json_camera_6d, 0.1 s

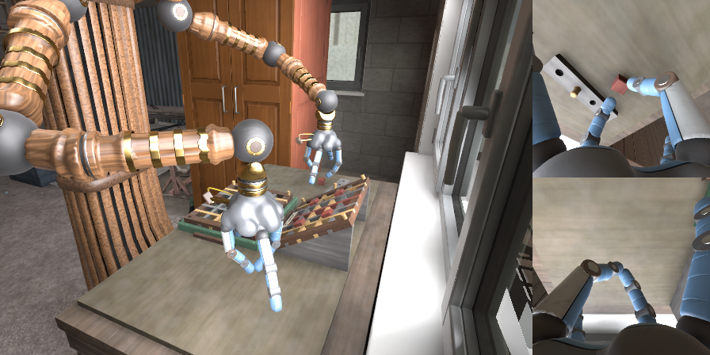R -27 193 697, 0 93 38, 94 -13 32, 0, tips 0 -9 178, 131 0 169, 0 8 178, -131 0 169. L 225 -21 1276, 1 93 38, -91 -15 38, 34, tips 0 27 179, 146 0 157, 0 -26 179, -146 0 157. Base. Camera 531, -1 -93 -38
{"right": {"position": [-0.027, 0.193, 0.697], "rotation": [-0.345, -0.352, 0.870, 0.939, -0.131, 0.320], "gripper": 0.000, "thumb": [0.000, -0.009, 0.178], "index": [0.131, 0.000, 0.169], "middle": [0.000, 0.008, 0.178], "ring": [-0.131, 0.000, 0.169]}, "left": {"position": [0.225, -0.021, 1.276], "rotation": [-0.412, 0.348, -0.842, -0.911, -0.151, 0.384], "gripper": 0.034, "thumb": [0.000, 0.027, 0.179], "index": [0.146, 0.000, 0.157], "middle": [0.000, -0.026, 0.179], "ring": [-0.146, 0.000, 0.157]}, "base": [0.000, 0.000, 0.000]}

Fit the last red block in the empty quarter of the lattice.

{"right": {"position": [-0.027, 0.193, 0.697], "rotation": [-0.345, -0.353, 0.870, 0.939, -0.130, 0.320], "gripper": 0.000, "thumb": [0.000, -0.006, 0.177], "index": [0.131, 0.000, 0.169], "middle": [0.000, 0.004, 0.176], "ring": [-0.131, 0.000, 0.169]}, "left": {"position": [0.225, -0.012, 1.279], "rotation": [-0.412, 0.348, -0.842, -0.911, -0.151, 0.384], "gripper": 0.034, "thumb": [0.000, 0.027, 0.179], "index": [0.146, 0.000, 0.158], "middle": [0.000, -0.026, 0.179], "ring": [-0.146, 0.000, 0.158]}, "base": [0.000, 0.000, 0.000]}
